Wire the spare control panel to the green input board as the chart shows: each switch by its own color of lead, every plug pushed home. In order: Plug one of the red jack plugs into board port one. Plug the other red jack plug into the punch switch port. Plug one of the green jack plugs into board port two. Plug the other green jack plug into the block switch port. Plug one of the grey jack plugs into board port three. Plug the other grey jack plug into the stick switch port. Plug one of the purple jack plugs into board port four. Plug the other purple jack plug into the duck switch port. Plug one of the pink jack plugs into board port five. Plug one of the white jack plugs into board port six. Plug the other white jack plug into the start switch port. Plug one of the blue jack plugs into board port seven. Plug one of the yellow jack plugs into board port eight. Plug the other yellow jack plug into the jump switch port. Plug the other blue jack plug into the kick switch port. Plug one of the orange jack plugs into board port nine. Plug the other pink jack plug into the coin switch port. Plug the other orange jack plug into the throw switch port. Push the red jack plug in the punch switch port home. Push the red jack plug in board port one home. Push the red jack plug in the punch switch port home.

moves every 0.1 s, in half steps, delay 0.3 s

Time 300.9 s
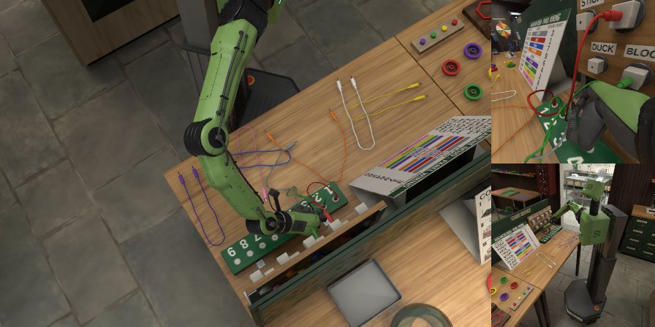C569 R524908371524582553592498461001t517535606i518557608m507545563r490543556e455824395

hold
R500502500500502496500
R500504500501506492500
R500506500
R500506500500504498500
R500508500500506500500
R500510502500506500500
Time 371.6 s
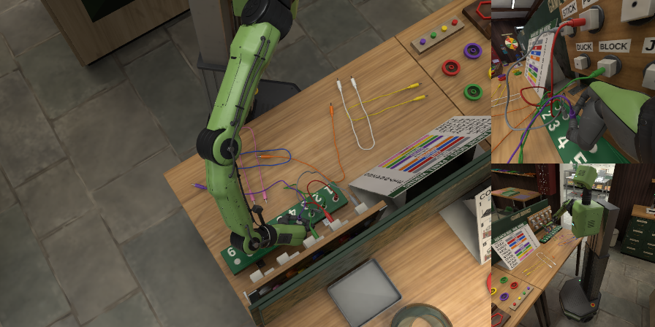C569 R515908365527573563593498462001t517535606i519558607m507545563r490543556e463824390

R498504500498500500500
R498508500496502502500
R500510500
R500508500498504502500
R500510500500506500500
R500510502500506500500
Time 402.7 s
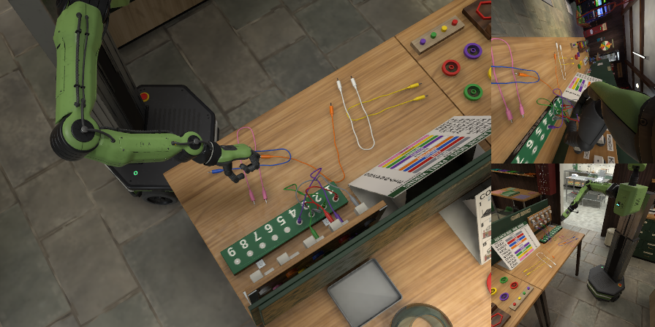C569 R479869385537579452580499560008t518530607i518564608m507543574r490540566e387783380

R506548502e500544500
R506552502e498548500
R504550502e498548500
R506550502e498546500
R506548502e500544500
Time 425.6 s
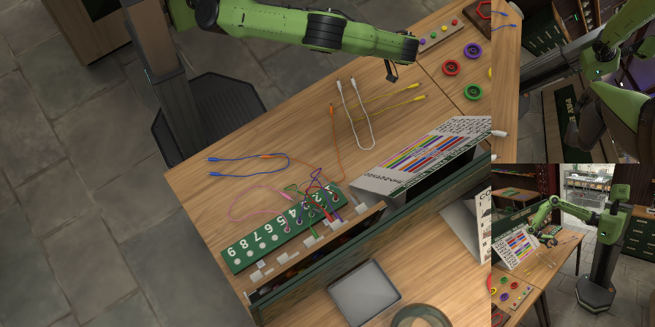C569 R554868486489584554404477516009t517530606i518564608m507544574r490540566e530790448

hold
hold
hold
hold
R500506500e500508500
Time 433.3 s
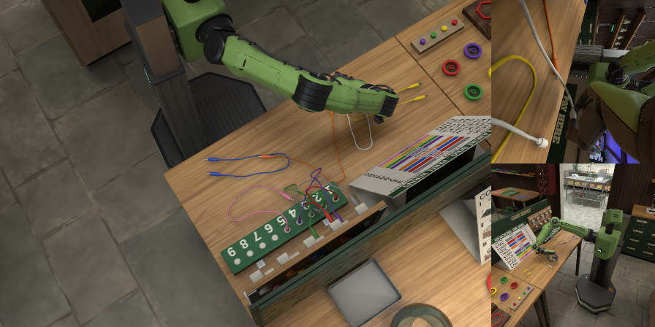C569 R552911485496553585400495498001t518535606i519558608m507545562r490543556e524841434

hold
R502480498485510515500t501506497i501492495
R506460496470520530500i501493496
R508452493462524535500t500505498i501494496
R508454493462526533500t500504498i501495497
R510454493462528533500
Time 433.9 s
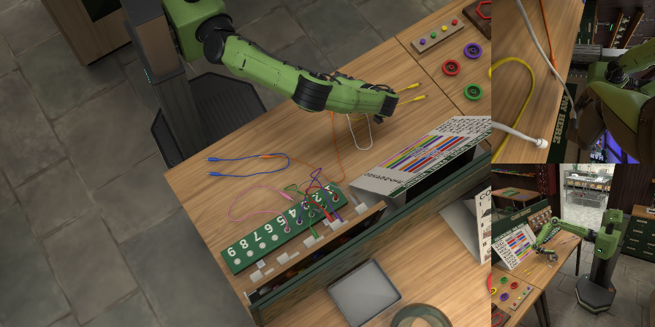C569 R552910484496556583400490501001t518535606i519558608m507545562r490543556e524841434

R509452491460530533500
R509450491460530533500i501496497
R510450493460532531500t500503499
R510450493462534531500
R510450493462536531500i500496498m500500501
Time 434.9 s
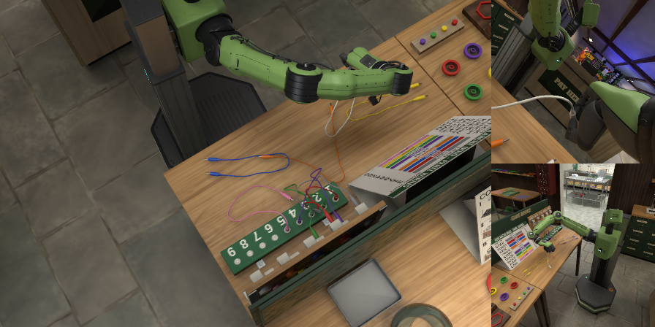C569 R557885478482593532439463570001t518535606i518558608m507545563r490543556e517828435

R500448498470542534500t500506498i501494497
R498448498472542536500t500507497i501493496
R496450500474544538500i502492496
R492450503476544538500t501508496i502491495
R492452503478540535500
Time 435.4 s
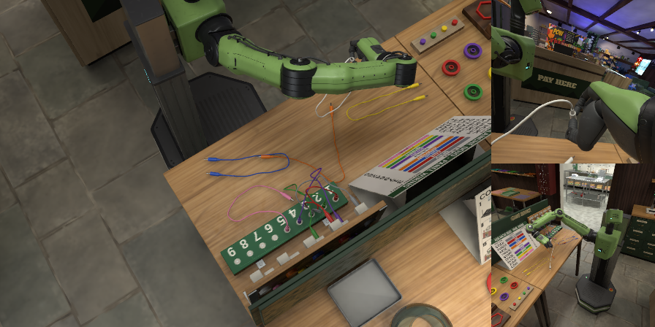C569 R557871477462591515482476595001t518535606i518558608m507545563r490543556e514823435

R494470500487524523500t501509496i501490495
R498490500
R500500500500502502500t501508497i502492496m500500499
Rt500505498i501495497
Rt500504498
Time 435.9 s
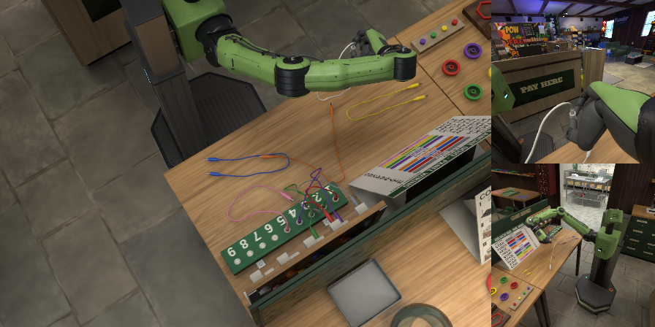C569 R555859477440579516520496598001t518535606i518558608m507545563r490543556e511820434

Rm500500501
hold
Ri501496498r500499501
hold
B501500495
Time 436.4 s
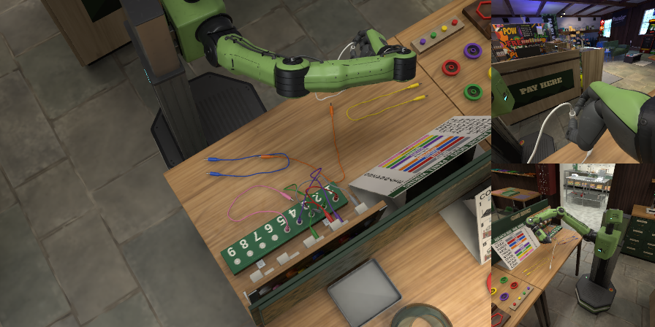C569 R555859477440578516521496598001t518535606i518557608m507545563r490543556e511821434

B502500486
B504500476
R500500498 B505500466
B507500457
B508500448
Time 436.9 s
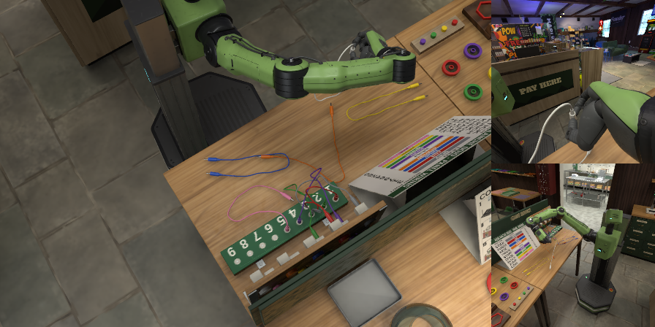C569 R555859475440578517523496597001t518535606i519557608m507545563r490542557e510821433

R500498498 B509500441
B510499434
B511499429
B511499425
B512499422
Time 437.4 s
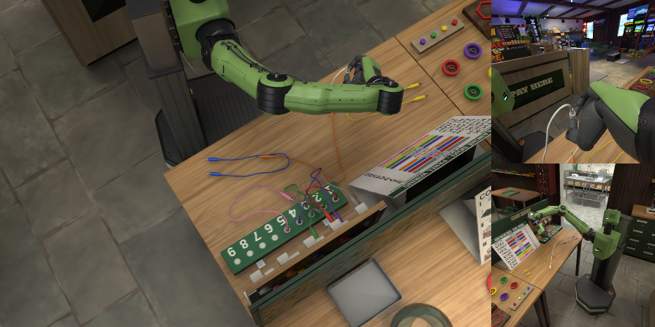C569 R549859454444578527539496592001t518535606i519557608m507545563r490542557e497821421

B512499420
B512499420
B511499421
B511499424
B510499429
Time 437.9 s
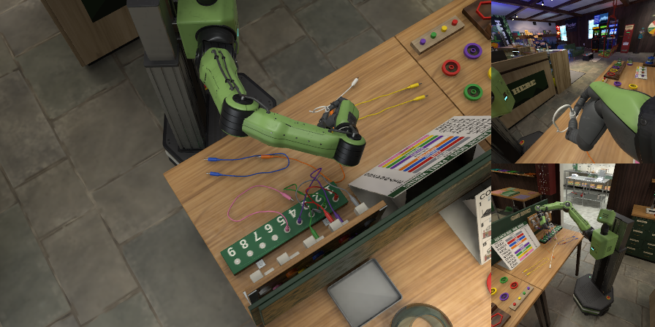C569 R530859422456578544566496575001t518535606i519557608m507545563r490542557e468821406

B510499434
B508499441
B507499448
B506499457
B505499467
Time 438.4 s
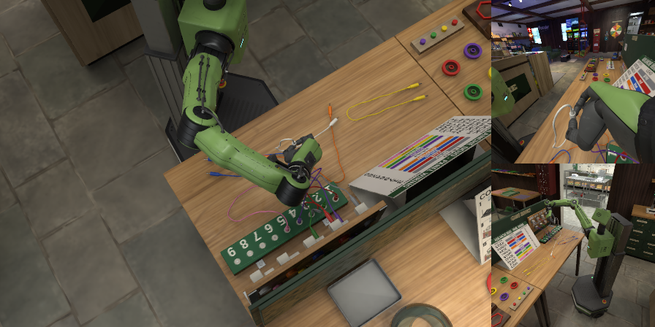C569 R506859400469578554583495555001t518535606i519558609m507545563r490542557e443821401

R502500502 B503499478
B501499488
R502500504
hold
hold
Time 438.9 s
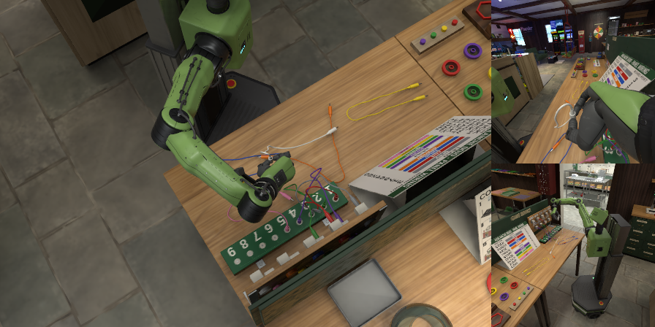C569 R494859393475578557589495545001t518535606i519558609m507545563r490542557e434821401

B500500500
hold
hold
hold
hold
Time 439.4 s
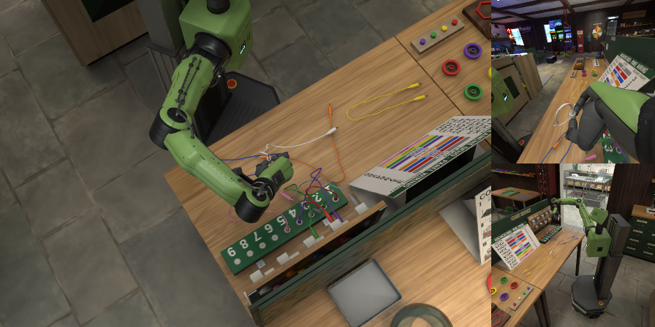C569 R494859393476578557590496544001t518535606i519558609m507545563r490542557e433821401

hold
hold
hold
hold
hold
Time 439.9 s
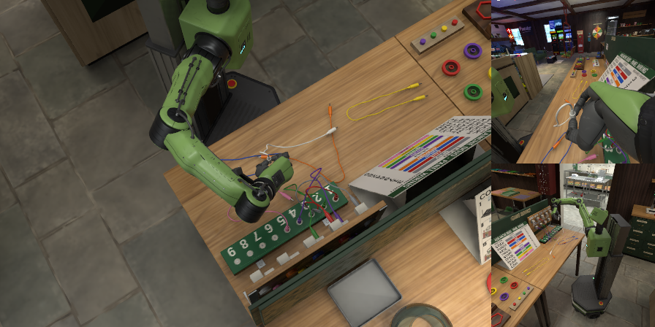C569 R494859393476578557590496544001t518535606i519558609m507545563r490542557e433821401

hold
hold
hold
hold
hold
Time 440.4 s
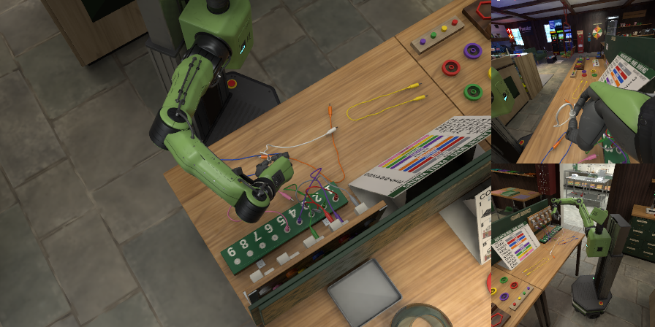C569 R494859393476578557590496544001t518535606i519558609m507545563r490542557e433821401

R471536486520502501500
R442572470540506499500
R431592452542510501500
R438590446532516502500t501505498
R458584443518526505500t501506497i501495497
R474578436505536510500t501507497i501494497r500501499
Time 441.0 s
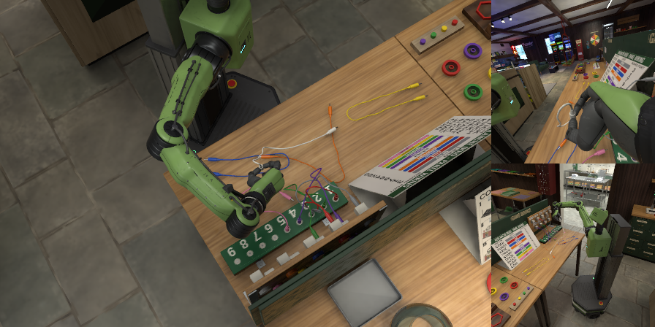C569 R486868389478567571591487540001t518535606i519558609m507545563r490542557e429830396

R491572426493542512500t501508496i501493496
R507564423485546513500t501509496i501492496m500500499
R525554424479546511500t501510495i501491495
R537546427477546512500i502491495
R552546439475542510500
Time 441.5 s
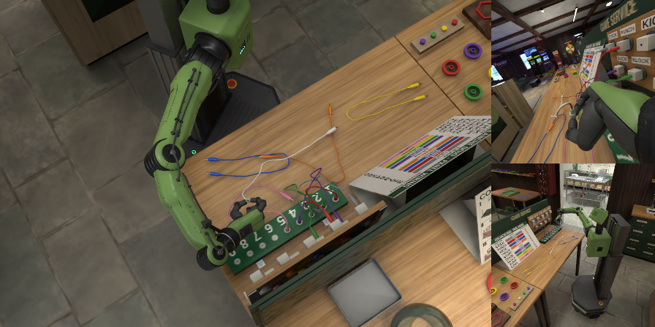C569 R479891370501560580600492505001t518535606i518558609m507545563r490543556e425849391

R561550452474534508500
R562548468476526508500
R553538481480520505500
R534522492488512503500
R514508497
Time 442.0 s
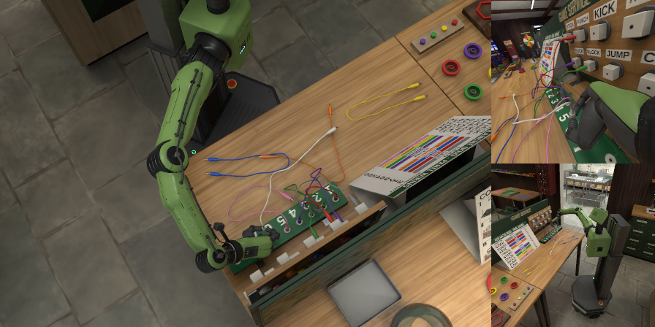C569 R492905355519576562596498472001t518535606i519558609m507545562r490543556e427849390

R504500500t501508496i501492496
Rt501505497i501495497
Rt501504498
Ri500496498m500500501
Rr500500501
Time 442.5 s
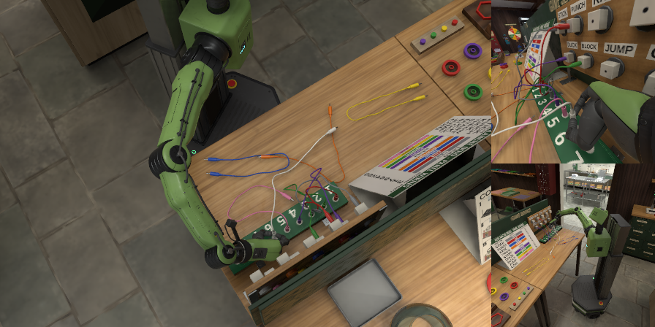C569 R496908354522579557595498467001t518535606i519558609m507545562r490543556e428849390

hold
hold
hold
hold
hold
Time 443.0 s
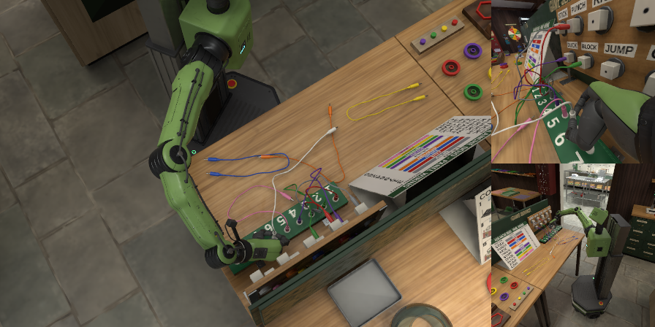C569 R496908354522579557595498467001t518535606i518558609m507545563r490543556e428848390

hold
R502506500504508494500
R502512498505514490500
R500514498505512492500
R500510500502506496500
R502508502
R500510502500502500500
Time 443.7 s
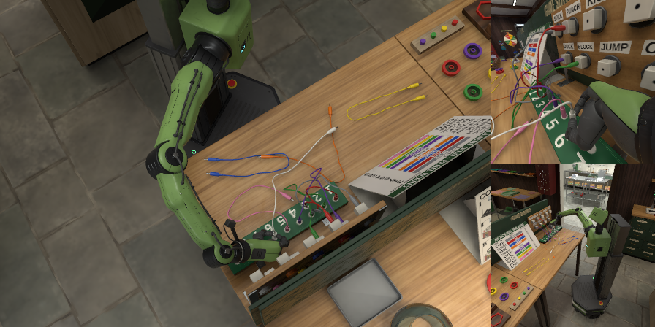C569 R497909353529576558592494462001t518535606i518558609m507545563r490543557e425851391

R500510500
R500510498500502500500t500505498i501495498
Rt499506497i501494497
R500506500t499507497r500500499
Rt500508496i502493496
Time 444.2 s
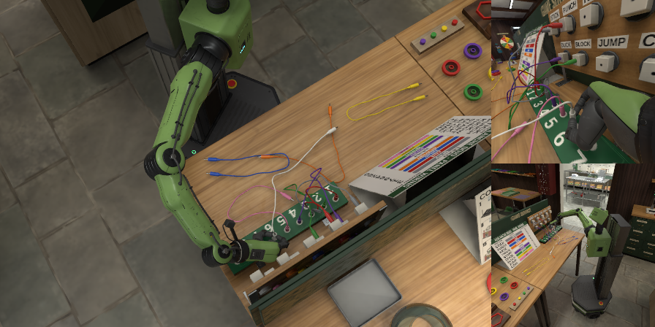C569 R497911353531576557591494459001t519535606i518558608m507545563r490543557e423853391

Ri501492496m500500499
Rt500509495i501491495
hold
hold
hold
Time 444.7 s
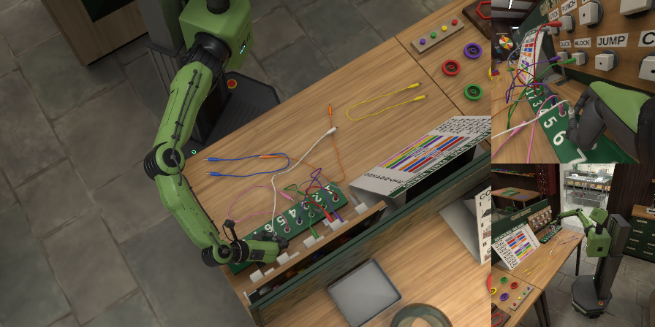C569 R497912353531576557591493459001t518536606i518557608m507545563r490543556e423853391

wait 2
R502498500
R502494500
R500492498498496502500t500508496i501492496
R498494498496494506500t500505498i501495498
R500496498t500504498i501496498
Rm500500501
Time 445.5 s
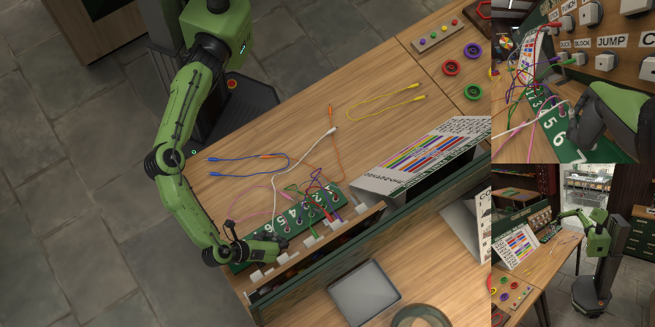C569 R497911353531576557591494459001t518536606i518558608m507545562r490543556e423853391

R500500500r500500501
hold
hold
hold
hold
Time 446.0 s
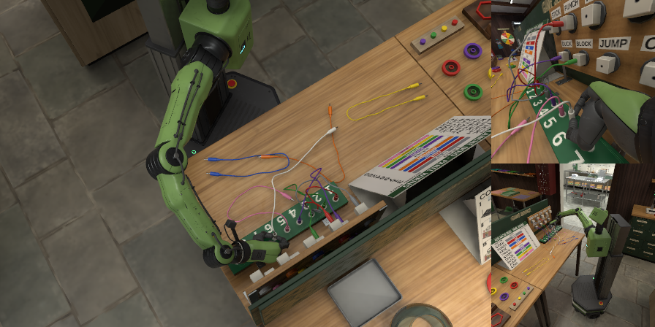C569 R497911353528578557592496461001t517536606i519558609m507545563r490543556e425851390

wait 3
R500500500500500502500
R500500500500500506500
R500502500
R500504500500502502500
R500508500
R500508500500502500500
R500508500500502500500
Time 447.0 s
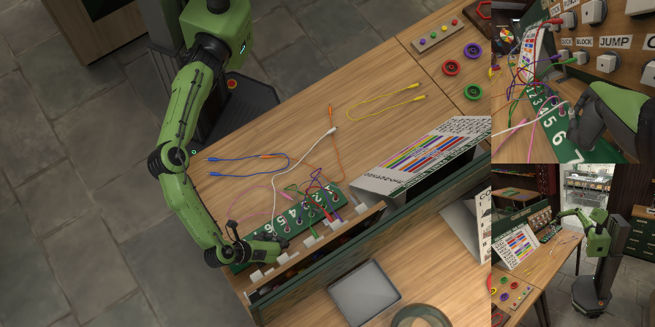C569 R497911353526578557592498461001t517536606i519558609m507545563r490543557e426850390

R500508500
Rt501504498
hold
Rt501506497i501495497
Rt500504498i500496498
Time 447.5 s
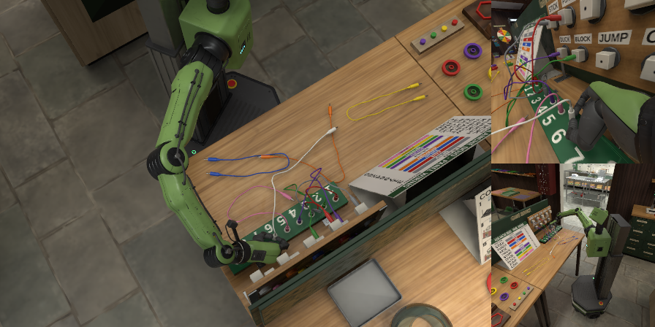C569 R496913353526578557592498460001t518536606i519557608m507545563r490543557e426851390

Rt500505498
R500506500500502500500t501508496i502492497r500499500
R498512500t501513493i502489494
R498514502500500500500t501515492i502487492
R500510504t501516490i503485490r500500499
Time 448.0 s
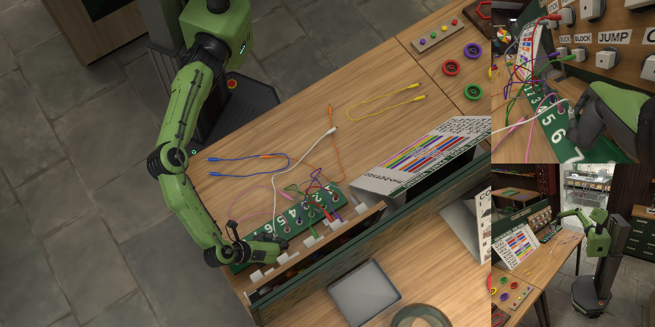C569 R497913353526578557592498460001t518535606i518557608m507545563r490543557e426851390

R502510504500500500500t502518489i503483489
R504510504500502500500t502519488i501481487m500500499
R502510502t503519488
R500512502
R500514502
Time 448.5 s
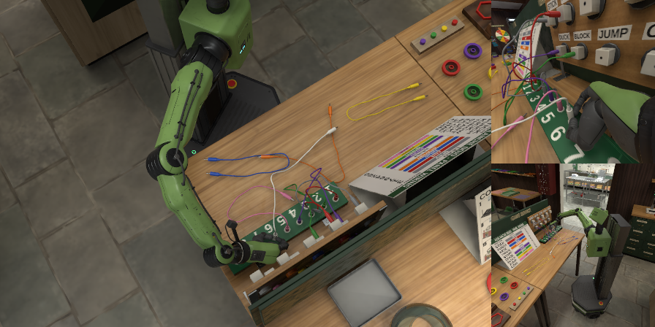C569 R496915353528578556591498458000t518536605i519557608m507545563r490543556e425852390

R500514504
R502514504
hold
R502514504
hold
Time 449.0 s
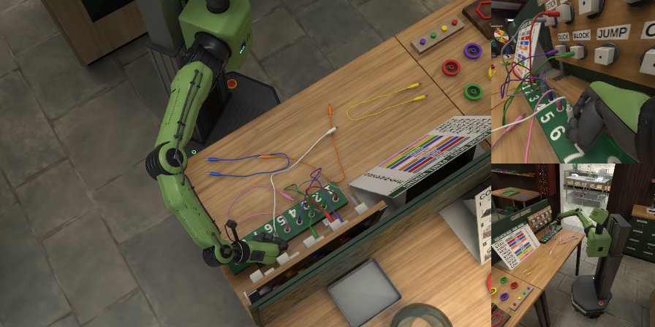C569 R496915352528578556591497458000t519536605i519558608m507545562r490543556e425852390

hold
R502508500500500500500t501510495i502489494
R502504498t499500500i500499500
R502502500t500498500i500501500
R502498502t500497501i499503500
R504486504500496502500t500496501i499505500
R504472506500492502500t500495500i499506499m500499503r500499502
R503464508500490502500t499497500m500498507r500499505
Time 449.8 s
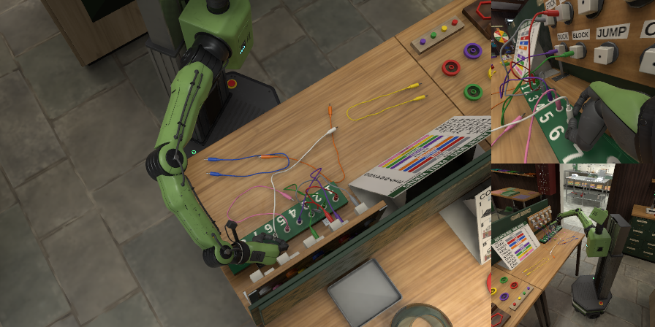C569 R496915352528578556591497458002t519534605i519558608m507545562r490543556e425853390

R503466508502490502500m500498507r500499506
R500480504m499500506r500499506
R500494502500498502500m499501505r500499505
hold
Rm500500502
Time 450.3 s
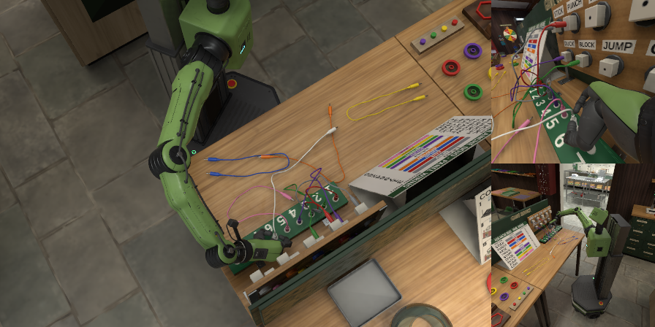C569 R497908354523578558594499465008t518530606i518564607m507543570r490541561e428849390

Rr500500501
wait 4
R502498502t500503500i500497500
R502498504t500504500i500495500
R502498504
R502498502500500500500t499503500i500495500
Ri500495500
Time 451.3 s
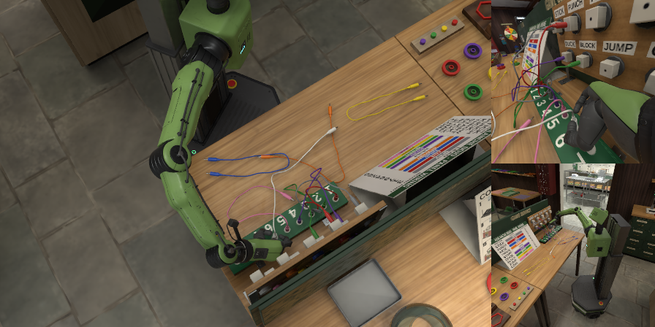C569 R497908354522578558594500465006t518532606i518563608m506543574r490540566e428848390

R500500500t500499500i501495500
R498502498t500496500i501495500
R496504496500502500500i500495500
R496506500t500502500i500498499
R498508504500500500500t501506498i501498498m500500499r500500498
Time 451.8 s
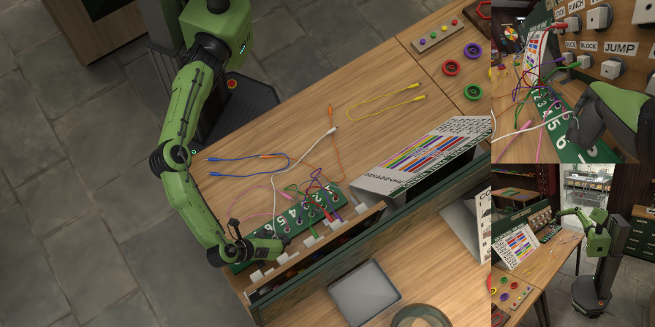C569 R497908354522578559594500465000t517535606i519556608m506543574r490540566e428848390

R500512504t501507498i501497498m500500497r500500497
R502514500500502500500t500506498i501495497
R500514498m500500497r500500498
R498516498502502500500t499507497i501494497
R498516500502502500500
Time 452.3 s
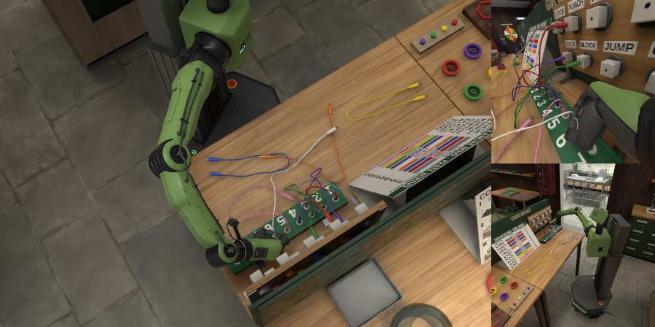C569 R497908354522578558594500465000t519534605i520554607m506543572r490540564e428849390

R500514502t499508497i501493497m500500499r500501499
R500512502i500492496r500501498
R500514500t499509497i500491496m500501499
hold
Rt500509496i502491496m500500499
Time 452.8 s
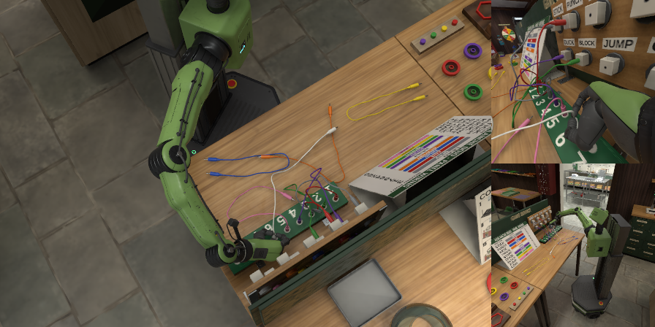C569 R497910354523578558593500463000t520535605i521554607m506543569r490541562e427849390

hold
Rt500510495i502490495m500500499r500500499
hold
R500508498t499507497i501495497m500500501r500500501
R500502498t498499502i499505501m500499503r500499504
R487498487500500500500t498494502i498512502m500498504r500499506
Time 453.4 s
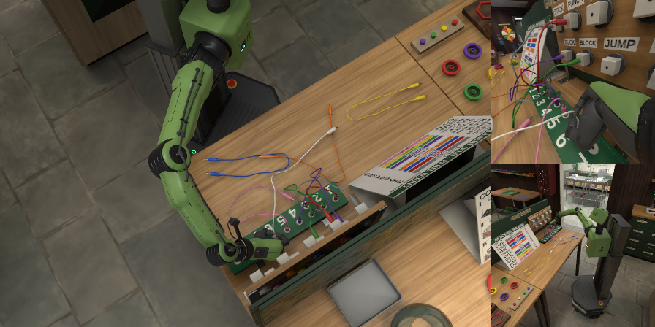C569 R497910354523578558593499463000t519537605i519552606m506544568r490541560e428849390

R475496478t498492502i498512502m500499504
R479498483t498493501i499509501
Rt500497500i500503500m500501502
Rt501500500i500499500
Rt500501500i500499500m500501502
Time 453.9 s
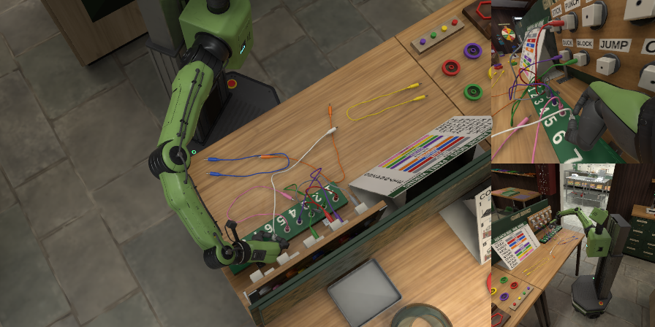C569 R494909351523578558593499463007t517531606i518563608m506542572r490540565e427850390

R500500500
hold
R496496498
R471486484502498500500
R440470474504496498500
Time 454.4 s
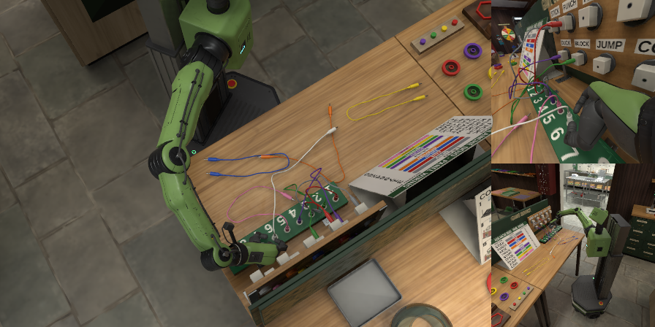C569 R494909351523578558593499463009t517530606i518564608m506543574r490540566e427850390

R425452487510490497500
R427438511518482495500
R442430540522472495500
R458430557522466493500
R479434551507462490500
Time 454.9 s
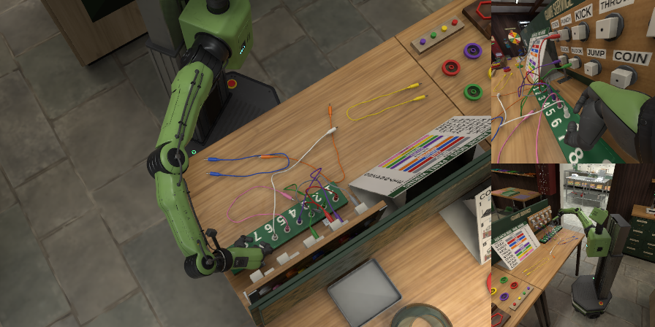C569 R481901348522575563595500468009t517530606i518564608m506543574r490540566e426851390

R496440538491460485500
R510442529477458481500
R518444525471458478500
R519446521469458478500
R519448519469460478500
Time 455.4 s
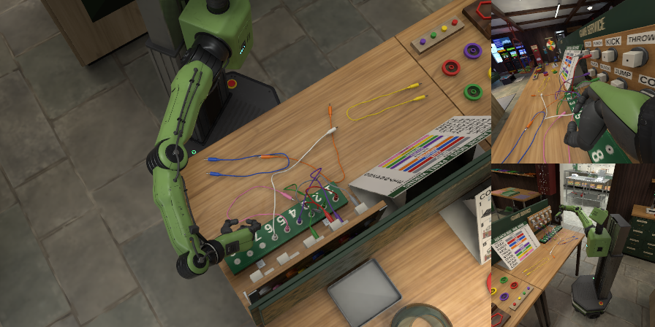C569 R474884359507571570600491499009t517530606i518564608m506543574r490540566e426848391

R519448519470460476500
R519446521470460476500
R519446521470458476500
R517448521473460478500
R511468513483476487500
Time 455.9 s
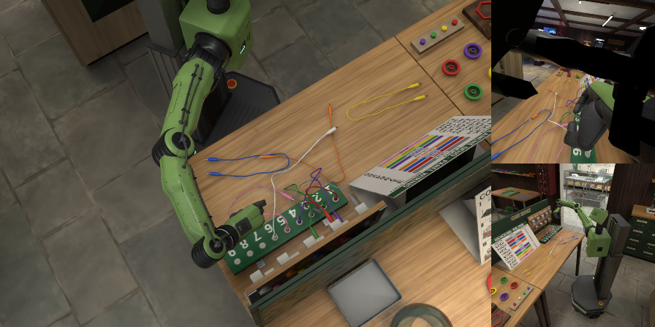C569 R480869364501589545586476545009t517530606i518564608m506543574r490540566e433834394

R502488506496492494500
hold
hold
B500500501
R502500502 B498500508
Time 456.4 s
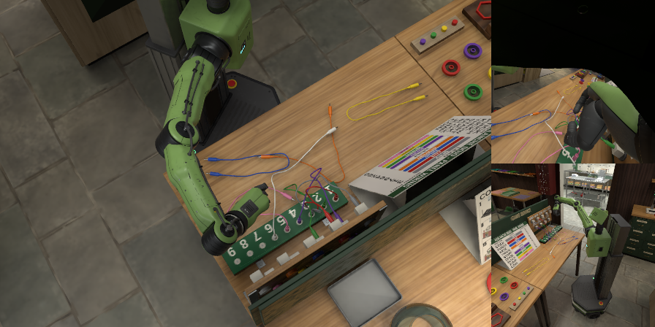C569 R482862366504594533573475563009t517530606i518564608m506543574r490540566e436829396

B495500521
B492500537
R502500502 B489499551
R504500502 B487499562
B485499569
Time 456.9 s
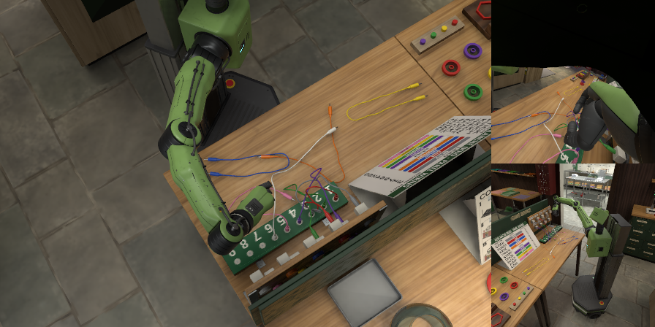C569 R489862369502594534570475567009t517530606i518564608m506543574r490540566e441829396

R502498502 B485499572
B484499573
B485499569
R500500500 B486499563
B489499553
